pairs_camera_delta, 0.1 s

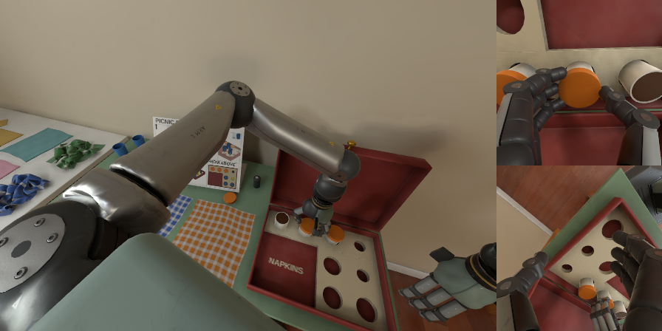R 426 295 426, 1 68 73, -86 38 -35, 85, tips 0 -52 145, 23 50 147, 0 50 147, -23 50 147. L 219 212 641, 0 70 72, -92 -29 28, 51, tips 0 35 144, 23 -24 146, 0 -33 146, -23 -25 147. Base. Head 32 46. Camera 682, 0 -70 -72

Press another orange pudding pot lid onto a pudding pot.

R: position x=+0 y=+0 z=+1 grip=+1 thumb thumb_x=+0 thumb_y=+0 thumb_z=+0 index index_x=+0 index_y=+0 index_z=+0 middle middle_x=+0 middle_y=+0 middle_z=+0 ring ring_x=+0 ring_y=+0 ring_z=+0 | L: position x=-1 y=+6 z=+5 rotation rx=-0.1 ry=+0.0 rz=+0.1 grip=-15 thumb thumb_x=+0 thumb_y=-35 thumb_z=-13 index index_x=+0 index_y=+20 index_z=-6 middle middle_x=+0 middle_y=+19 middle_z=-4 ring ring_x=+0 ring_y=+20 ring_z=-6 | base forward=+0 left=+0 turn_left=+0.0 | head pan=-0.2 tilt=+0.0
